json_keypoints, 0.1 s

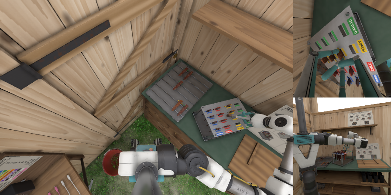R 268 -632 187, 36 8 -93, -66 73 -19, 44, tips 0 -19 200, -38 -22 122, -19 13 200. Base. Camera 47 -14 1034, 42 0 -91, -1 -100 -1
{"arm": {"points": [224.3, -641.7, 298.4, 289.1, -655.1, 193.3, 246.8, -608.4, 180.9], "thumb": [0.0, -18.7, 199.8], "index": [-37.8, -22.3, 121.8], "middle": [-19.1, 12.6, 200.5]}, "base": [0.0, 0.0, 0.000]}

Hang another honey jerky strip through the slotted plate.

{"arm": {"points": [224.0, -641.5, 298.1, 284.1, -649.7, 191.7, 251.7, -613.8, 182.0], "thumb": [0.0, -16.4, 199.9], "index": [-37.6, -22.3, 121.6], "middle": [-16.0, 9.5, 199.5]}, "base": [0.0, 0.1, 0.000]}
